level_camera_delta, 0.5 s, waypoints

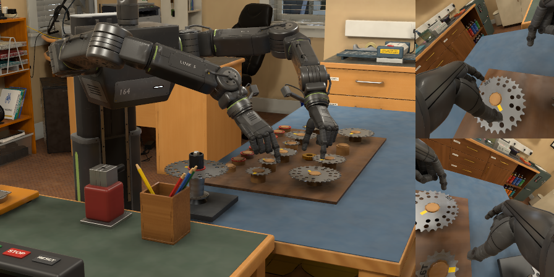R 142 454 1535, 22 96 15, 56 1 -83, 49, tips 13 -2 104, 13 81 105, 5 37 62, -8 34 55, -18 32 50. L 267 463 1596, -21 97 -9, -41 0 91, 49, tips 13 3 104, 13 -81 105, 5 -37 62, -8 -34 56, -18 -33 50. Base. Camera 557, 0 26 97, 100 1 0

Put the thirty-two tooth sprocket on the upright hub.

R574547525499513499501t500500501i500500500r500501500l500500500 L561537520497493504499t500500500i500500500m500500500r500500500l500501500 B500500500
